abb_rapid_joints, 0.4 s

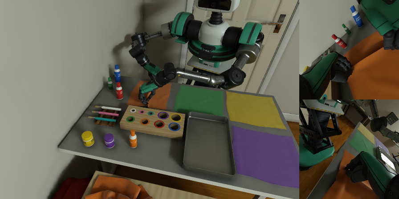R joints 61 60 -45 109 108 -89 -68, 427 -190 25, 0 0 -100, -36 93 0, 0, tips 15 43 122, 22 53 126, 2 50 124, -12 47 121, -27 49 109. L joints 78 1 -54 65 63 -72 -20, 595 -129 25, 0 0 -100, -35 94 0, 0, tips 17 -47 121, 21 -61 125, 4 -57 125, -12 -54 122, -28 -56 109. Torso joints 166. Base. Camera 1236 302 630, -66 -43 -61, -55 83 1
T_ROB_R: MoveAbsJ [60.5,59.9,-44.8,108.8,108.2,-89.3,-68.3], vmax, fine, tool0;
T_ROB_R: g_MoveTo 0.0;
T_ROB_R: Set_thumb [14.9,42.8,121.9];
T_ROB_R: Set_index [21.8,52.6,126.3];
T_ROB_R: Set_middle [2.4,49.6,124.3];
T_ROB_R: Set_ring [-12.5,46.7,121.3];
T_ROB_R: Set_little [-27.3,49.4,109.4];
T_ROB_L: MoveAbsJ [77.7,1.0,-54.5,64.7,63.1,-71.6,-20.1], vmax, fine, tool0;
T_ROB_L: g_MoveTo 0.0;
T_ROB_L: Set_thumb [16.9,-47.4,120.5];
T_ROB_L: Set_index [21.0,-61.4,125.0];
T_ROB_L: Set_middle [3.6,-56.8,125.4];
T_ROB_L: Set_ring [-12.3,-54.1,121.9];
T_ROB_L: Set_little [-27.6,-56.2,109.2];
Set_torso [165.5];
Set_base [0.0,0.0,0.0];

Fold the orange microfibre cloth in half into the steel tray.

T_ROB_R: MoveAbsJ [62.8,59.4,-43.8,108.9,109.6,-91.8,-65.9], vmax, fine, tool0;
T_ROB_R: Set_thumb [20.1,75.4,103.1];
T_ROB_R: Set_index [18.1,25.7,113.4];
T_ROB_R: Set_middle [4.6,38.9,119.6];
T_ROB_R: Set_ring [-12.5,46.4,121.1];
T_ROB_R: Set_little [-28.0,49.8,109.3];
T_ROB_L: MoveAbsJ [79.7,0.5,-53.6,64.5,63.7,-73.9,-19.3], vmax, fine, tool0;
T_ROB_L: Set_thumb [19.9,-74.5,104.5];
T_ROB_L: Set_index [20.0,-41.2,116.9];
T_ROB_L: Set_middle [4.6,-44.1,120.1];
T_ROB_L: Set_ring [-12.3,-54.0,121.9];
T_ROB_L: Set_little [-27.7,-54.5,109.2];
